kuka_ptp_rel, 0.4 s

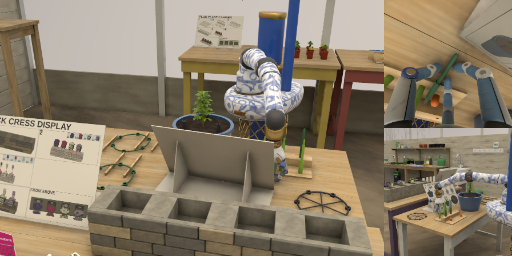R joints -38 78 -11 39 13 69 103, 563 361 15, -9 -3 -100, 29 -96 0, 31, tips 0 -24 146, 19 11 145, -21 12 147. Torso joints 483. Base. Camera 1803 856 769, -76 -53 -39, -57 82 0

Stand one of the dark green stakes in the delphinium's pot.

GRIP(22.6)
SET_thumb({thumb_x 0.0, thumb_y 5.4, thumb_z 0.1})
SET_index({index_x -4.2, index_y -2.5, index_z -0.4})
SET_middle({middle_x 4.9, middle_y -2.9, middle_z -0.1})
